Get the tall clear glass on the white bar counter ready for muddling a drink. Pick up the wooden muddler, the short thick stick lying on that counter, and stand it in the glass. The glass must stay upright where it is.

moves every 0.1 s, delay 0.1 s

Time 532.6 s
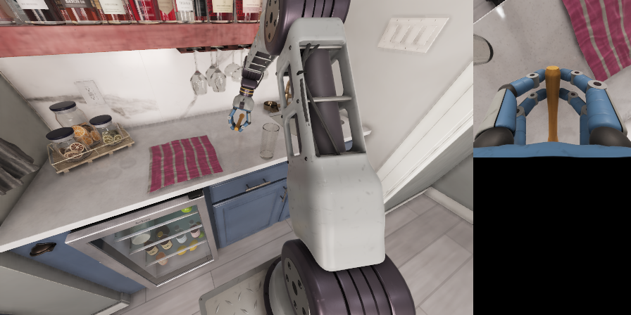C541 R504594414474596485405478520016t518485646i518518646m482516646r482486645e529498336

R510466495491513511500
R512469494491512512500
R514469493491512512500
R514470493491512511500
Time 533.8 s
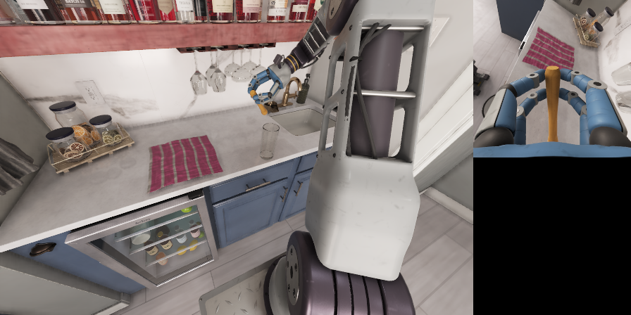C541 R522554403422559481450459576016t519485646i518518646m482516646r482486645e551490327

R518475491490511512500
R517475490490511512500
R517478490490510512500
R517480490490510512500
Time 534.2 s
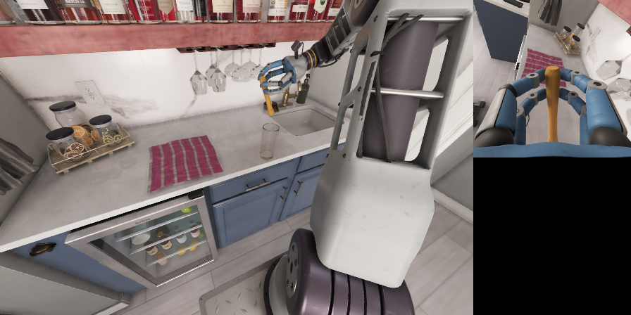C541 R529542399410542488471463589016t519485646i518518646m482516646r482486645e557487322

R516483491489510512500
R514484490489509512500
R513489491489509512500
R512492491489509512500
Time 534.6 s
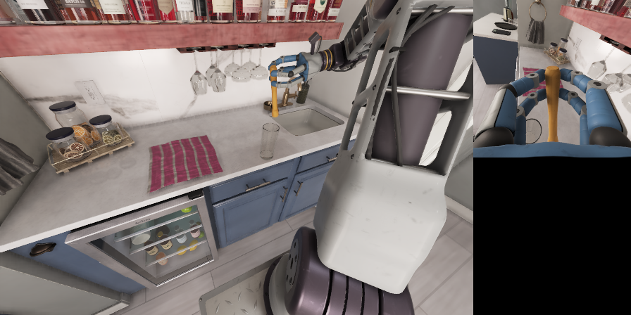C541 R536535395403523496491475596016t519485646i518518646m482516646r482486645e561485317

R510495493489508512500
R508498494489508511500
R505501496490507510500
R503503497492506509500
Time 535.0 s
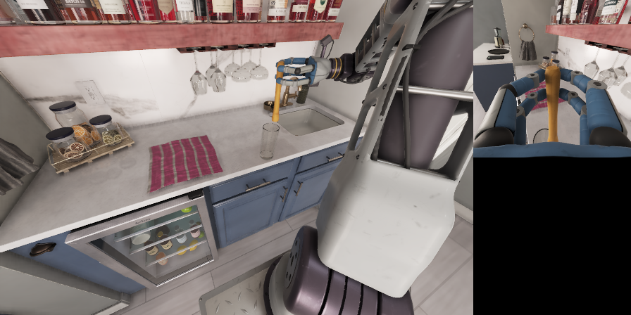C541 R540532392400506507506491599016t519485646i518518646m482516646r482486645e564484314

R501504499494504506500
R501503500496503504500
R500502500
R500501500499501501500
